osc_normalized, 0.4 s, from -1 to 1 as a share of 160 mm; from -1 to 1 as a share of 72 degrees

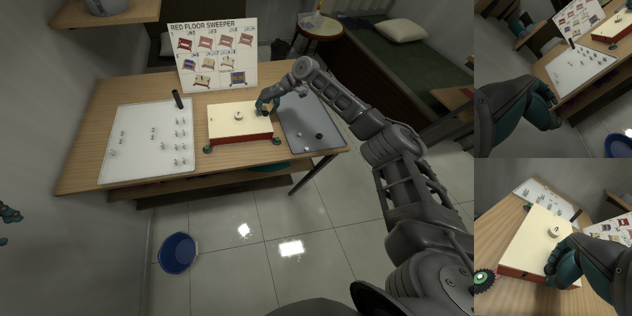R 640 -370 917, -1 0 -100, 52 85 -1, 27, tips 15 26 124, 24 68 125, 6 67 125, -10 40 66. L 449 407 1080, 1 1 -100, -95 30 -1, 28, tips 15 -25 125, 24 -69 126, 7 -69 126, -10 -40 66. Base. Head -25 61. Camera 219 -28 1445, 43 -20 -88, -42 -91 0

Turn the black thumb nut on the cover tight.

[0.001, 0.003, 0.004, 0.009, -0.005, 0.159, 0.44, 0.002, -0.006, 0.004, -0.003, -0.017, 0.005, 0.000, -0.008, 0.004, 0.000, 0.005, 0.007, 0.000, 0.000, 0.000, 0.000, 0.000, 0.000, 0.40, 0.000, 0.000, 0.000, 0.000, 0.000, 0.000, 0.000, 0.000, 0.000, 0.000, 0.000, 0.000, 0.000, 0.000, 0.000, 0.000, 0.000]
